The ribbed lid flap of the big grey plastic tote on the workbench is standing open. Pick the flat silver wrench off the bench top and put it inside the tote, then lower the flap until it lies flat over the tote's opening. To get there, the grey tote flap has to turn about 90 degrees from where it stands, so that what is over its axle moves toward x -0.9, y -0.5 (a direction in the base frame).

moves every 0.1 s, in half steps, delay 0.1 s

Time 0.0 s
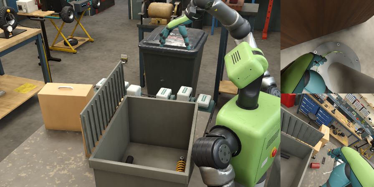C530 R530611533500600500410500543096t515488623i521606624m504606625r487607622l472604602e608607570 L570867458573566514567432470096t516514622i521394624m504394625r487393622l472395602e572748401

hold
Rm500498500
Ri498500500m500481499r500489501l500498501 Lt502502499
Ri496500500m500456485r500458494l502476507
Ri495500500m502446462r502437467l506446496 Lt502501500
R500500500m502461457r503451448l507440468
Ri498500500m502484470l505463455 Lt501500500
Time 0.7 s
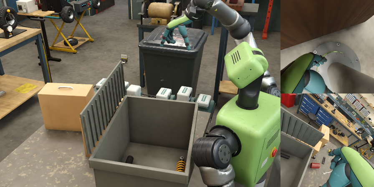C530 R530611533500600500410500543073t515488623i516604624m505547590r489542589l477548596e608607570 L570867458574566514567432470096t516515622i521394624m504394625r487393622l472395602e572748401

Rl501490466 Lt501499500
Rm500499494 Lt501498501
Ri500499500m500500496r500501495l500501494
R495504497490500500500t500506501i500494501m500500497 Lt501498501
R488508490475500498500t500511501i500489501
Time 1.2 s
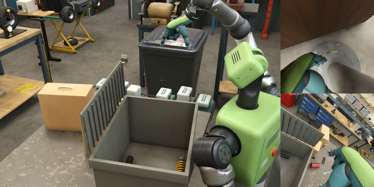C530 R529612532500600497410502543069t515489623i515602624m506544575r490540567l478539560e608607571 L570867458574566514567432470096t515514623i521394624m504394625r487393622l472395602e572748401

R479512485459502495500t500512501i500486498 Lt501498501
R472518479442502496500t500511499i500486492
R468516479434504494500t500511493i500487484
R467508484430506492500t500513485i501489486
R467498486427508491500t500510484i501490491
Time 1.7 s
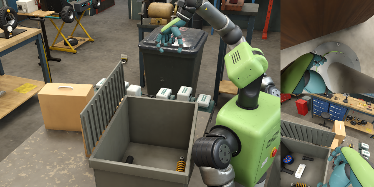C530 R522614525504584446412529538035t516511617i516579610m506544574r490540566l479539560e600618578 L570867458574566514567432470096t515512623i521394624m504394625r487393622l472395602e572748401

R470492489425510489500t501508489i501491497
R469486497427512489500t501510495i500496499
R467478510428514486500t500503500e488552524
R465472521428514484500t500505499i501492498m500500498r500500498l500501499e490550522
R464470527430516484500t500499500i500498501m501500500r499500500l500501500
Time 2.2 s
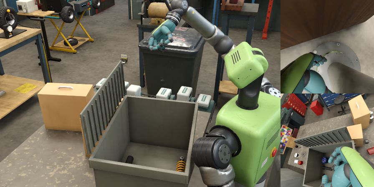C530 R513607524502528404421560516020t516521607i517569607m506544574r490540566l479539559e595634585 L570867458574566514567432470096t515512623i521394624m504394625r487393622l472395602e572748401

R464472537430516482500t501502500i500500501m500500501r500500501
R462472549430516482500t500503499i500499500m500500501r500500501
R460476562431516480500t501511497i502490496m500500497r500500497l501500498
R461478566431514480500t500502499i500499499m500500499r500500499l501500500
R461484576433514479500t500498501i499505501m500500501r500500501
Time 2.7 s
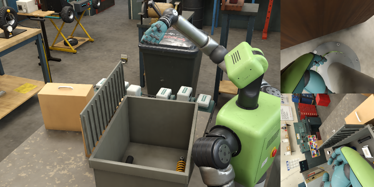C530 R500597541484459410436573478011t517528605i518564606m506544573r490540565l479539559e593649590 L570867458574566514567432470096t515512623i521394624m504394625r487393622l472395602e572748401

R462490584435514479500 Lt501500500
R461498590435514477500e506544511
R464502592437514479500 Lt501500500
R468510591442512480500 Lt501500500
R472520590444510482500
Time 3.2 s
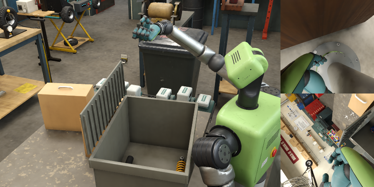C530 R489596567462422450445562444017t517525606i517570607m506544574r490540566l479540560e593661592 L570867458574566514567432470096t515512623i521394624m504394625r487393622l472395602e572748401

R472524592446510481500 Lt500499500
R472524594446510481500
R475528590448510483500
R481540587452510484500 Lt501500500
R485550586455508486500
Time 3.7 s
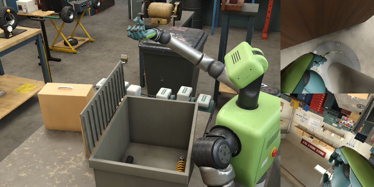C530 R483603591447416491448541425017t517525606i517570607m506544574r490540566l479540560e595671593 L570867458573566514567432470096t515511623i521394624m504394625r487393622l472395602e572748401

R485552586453508486500 Lt501501500
R485552586453508486500
R487550584455508486500
R490556581455508486500 Lt501500500
R497564574455508488500
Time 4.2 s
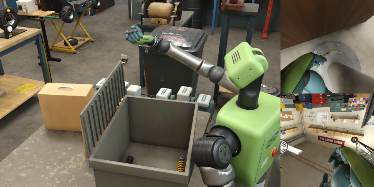C530 R478618616437429530446513417017t517525606i517570607m506544574r490540566l479540560e596679593 L570867458573566514567432470096t515512623i521394624m504394625r487393622l472395602e572748401

R501572571455508490500
R500572569457508489500
R500570567459506489500 Lt501499500
R501564561462506491500
R501552549470506493500
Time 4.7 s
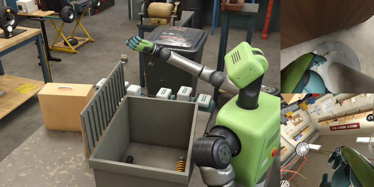C530 R478638636434453559440486421017t517525606i517570607m506544574r490540566l479540560e599685593 L570867458573566514567432470096t515511623i521394624m504394625r487393622l472395602e572748401

R500538536477504494500 Lt501499500
R500522522485502497500
R499508508 Lt501498500
R500502500 Lt501498500
hold
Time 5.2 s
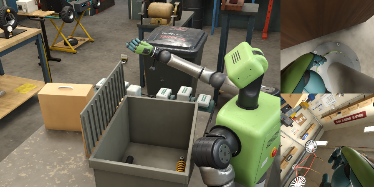C530 R478645642434462565438479424017t517525606i517570607m506544574r490540566l479540560e599686593 L570867458573566514567432470096t516509623i521394624m504394625r487393622l472395602e572748401

Lt499502501
Lt499504500
hold
hold
R502508520495510495500 Lt500502499
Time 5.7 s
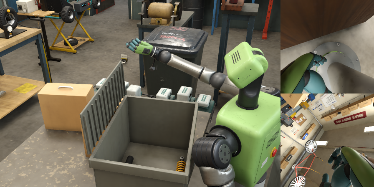C530 R479645642434463565437479425017t517525606i517570607m506544574r490540566l479540560e600686593 L570867458573566514567432470096t515512623i521394624m504394625r487393622l472395602e572748401

R503518540490522492500
R510526557486532488500
R517536570481538485500
R528542578477544484500
R536548577477546484500
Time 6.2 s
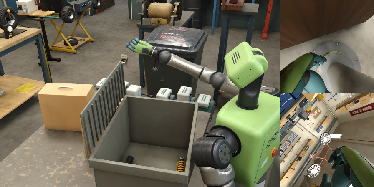C530 R484655662458483589414478455017t517525606i517570607m506544574r490540566l479540560e600686594 L570867458573566514567432470096t515513622i521394624m504394625r487393622l472395602e572748401

R545550569477546484500e497510496 Lt501500500
R550554562474544482500e495510497
R545566549467534486500e502502500 Lt501499500
R537580534457524489500 Lt501498500
R532588521452516490500 Lt502497500
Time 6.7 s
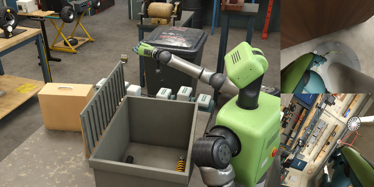C530 R496672675486513598402483488017t517525606i517570607m506544574r490540566l479540560e600687593 L570867458573566514567432470096t515512622i521394624m504394625r487393622l472395602e572748401

R528592507449508489500 Lt502496501
R526592495449504489500 Lt500499501
R524592486449504489500 Lt499501501
R521592472449500487500
R522586462447496487500 Lt500502499
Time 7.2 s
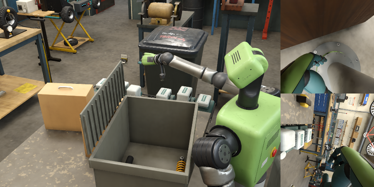C530 R504699672495558581400492499017t517525606i517570607m506544574r490540566l479540560e603687594 L570867458573566514567432470096t515510624i521394624m504394625r487393622l472395602e572748401

R524580451445494486500 Lt500502499
R522574443445490486500
R522566433445486488500
R521556427445484490500 Lt500502500
R519540425448482493500
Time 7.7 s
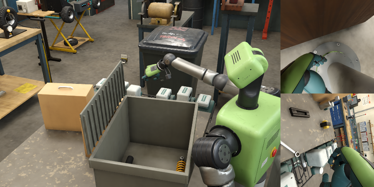C530 R510720654498591542401502490017t517525606i517570607m506544574r490540566l479540560e604690594 L570867458573566514567432470096t515512623i521394624m504394625r487393622l472395602e572748401

R517530428452482494500
R516518442463486497500
R511510457473490499500 Lt501500500
R504504479486494499500
Lt501499500
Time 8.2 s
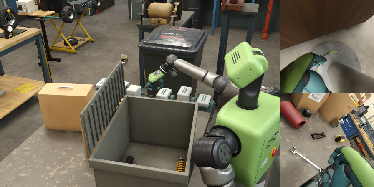C530 R514725639497599512403500477017t517525606i517570607m506544574r490540566l479540560e605693594 L570867458573566514567432470096t515513623i521394624m504394625r487393622l472395602e572748401

hold
hold
hold
hold
hold
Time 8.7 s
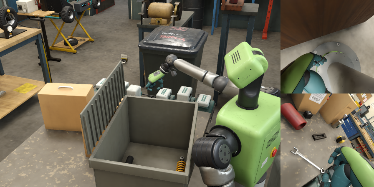C530 R514725639497599512403500477017t517525606i517570607m506544574r490540566l479540560e604692594 L570867458573566514567432470096t515512623i521394624m504394625r487393622l472395602e572748401

hold
Lt501499500
Lt501498500
hold
Lt501498500
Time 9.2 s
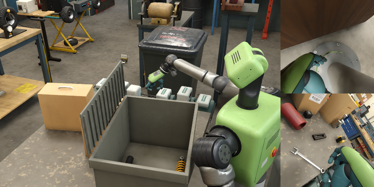C530 R514725639497599512403500477017t517525606i517570607m506544574r490540566l479540560e604692594 L570867458573566514567432470096t515510623i521394624m504394625r487393622l472395602e572748401

Lt501499501
Lt500502501
hold
Lt500503499
Lt500502499
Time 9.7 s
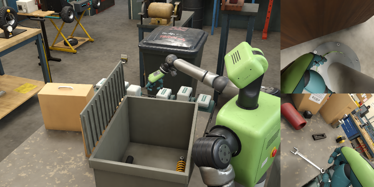C530 R514725639497599512403500477017t517525606i517570607m506544574r490540566l479540560e604692594 L570867458573566514567432470096t515512623i521394624m504394625r487393622l472395602e572748401

R496514499
R485534497
R475552496 Lt500499501
R469566495
R473568495
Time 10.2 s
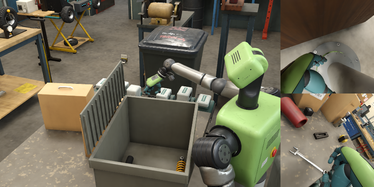C530 R509735638497599512403500477017t517525606i517570607m506544574r490540566l479540560e599695591 L570867458573566514567432470096t515512623i521394624m504394625r487393622l472395602e572748401

R481560495500498500500
R487548498
R492542499
R498532500
R500522500
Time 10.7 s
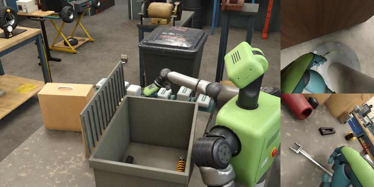C530 R506749637497599512403500476017t517525606i517570607m506544574r490540566l479540560e594699587 L570867458573566514567432470096t515512623i521394624m504394625r487393622l472395602e572748401

R500516500
R500514500
R500510500
Ri500500501
hold
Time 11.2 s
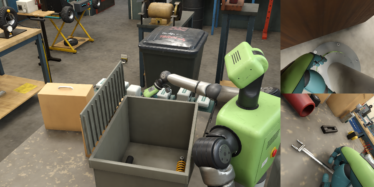C530 R505751637497599512403500476017t517525606i517569607m506544574r490540566l479540560e594700587 L570867458573566514567432470096t515512623i521394624m504394625r487393622l472395602e572748401

Ri500500502
Ri500501502
Rt500505500i500496501
R502506502
Rt501504500i501496501
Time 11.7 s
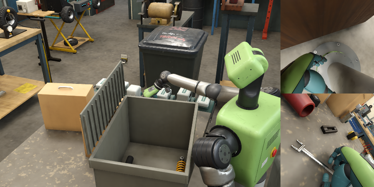C530 R505751637497599512403500476012t517528606i517567607m506544574r490540566l479540560e594699587 L570867458573566514567432470096t515512623i521394624m504394625r487393622l472395602e572748401

Rt501502500i501496501
R502504500i500496501
Rt500502500i500496501
Rt500503500i500496501
Rt500503500i501496500
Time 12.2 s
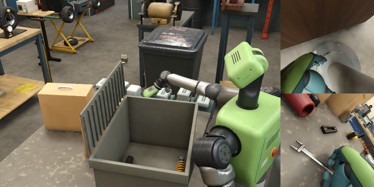C530 R505751637497599512403500476006t518531606i518561607m506544574r490540566l479540560e594699587 L570867458573566514567432470096t515512623i521394624m504394625r487393622l472395602e572748401

Rt500503500i501496500
R504506501t500503500i500496501
Rt500503500i500496501
Rt500503500i500496501
Rt500499499i500499499
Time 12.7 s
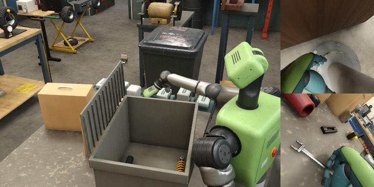C530 R505750637497599512403499476000t518535607i519556608m506544574r490540566l479540560e594699587 L570867458573566514567432470096t515512623i521394624m504394625r487393622l472395602e572748401

Rt500502498i500498498m500500498r500500498l500500499
R502506502t501504497i501496497m500500497r500500497l500500497
R502498502m500500497r500500497
R502492502t501505498i501495499m500500497r500500497l501500497
R502484500t500505498m500500497r500500497
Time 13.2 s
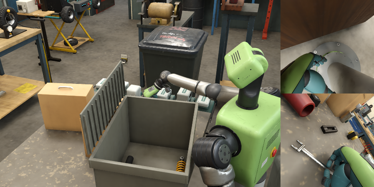C530 R506750637497599512403500477000t518535606i519556607m506544571r490540563l479540557e594699587 L570867458573566514567432470096t515512623i521394624m504394625r487393622l472395602e572748401

R500480500t500506498i501494498m500500497r500500497l501500498
R500478500i501494497m500500497r500500497l500500498
R500472500
R500466500t501507497m500500497r500501497l500500498e508484511
R500460500
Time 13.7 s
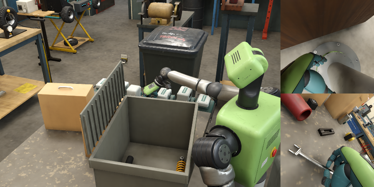C530 R506743637497599512403500476000t518535606i519556608m507544566r490540559l479540553e595697589 L570867458573566514567432470096t515512623i521394624m504394625r487393622l472395602e572748401

R500452500m500500497l500501498
R500448500
R500448500m500501498r499501499
R500452500
R500472498i501493496r500501499l500501499
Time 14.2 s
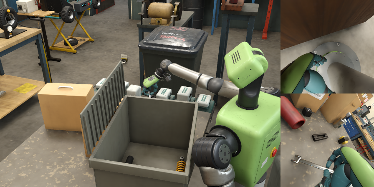C530 R506730637497599512403500476000t518535607i519556608m507545563r490541557l478541552e596692591 L570867458573566514567432470096t515512623i521394624m504394625r487393622l472395602e572748401

hold
R500500500
hold
hold
Re507488505
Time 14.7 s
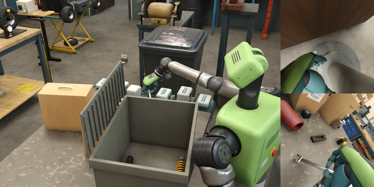C530 R506729637497599512403500476000t518535607i519556608m507545563r490542556l478542551e596691591 L570867458573566514567432470096t515512623i521394624m504394625r487393622l472395602e572748401

Re512476512
R500498502e512472512
Re510472510
Re510470510
Re510470508
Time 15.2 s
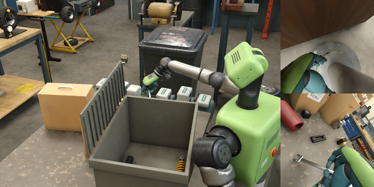C530 R506729637497599512403500477000t518535607i519556608m507545563r490542556l478542551e599684594 L570867458573566514567432470096t515512623i521394624m504394625r487393622l472395602e572748401

Re507470507
Re505468507
Re503468506
Re503470504
Re500470502
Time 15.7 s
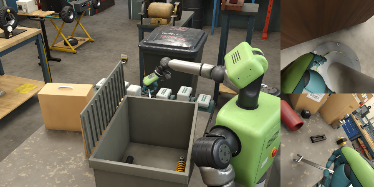C530 R506729637497599512403500477000t518535607i519556608m507545563r490542556l478542551e600675595 L570867458573566514567432470096t515512623i521394624m504394625r487393622l472395602e572748401

Re498470500
R498498498e496472501
Re498482500
hold
hold
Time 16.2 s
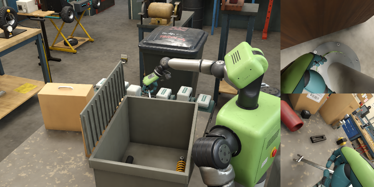C530 R506729637497599512403500477000t518535607i519556608m507545563r490542556l478542551e600670595 L570867458573566514567432470096t515512623i521394624m504394625r487393622l472395602e572748401

R504482497
R507460493
R508438490502498498500
R510426488503498495500
R511410484501498496500e516442499
